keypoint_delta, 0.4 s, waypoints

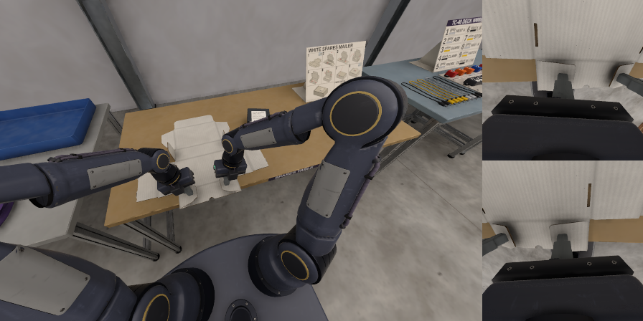R -58 565 331, -20 98 -6, 93 21 30, 0. L -199 565 285, 20 98 7, 93 -21 31, 0. Base. Head -18 52. Camera 597, 0 79 61, 100 0 0

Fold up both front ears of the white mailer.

R497495500499500501508501503 L504494502498502500489502497 B500500500
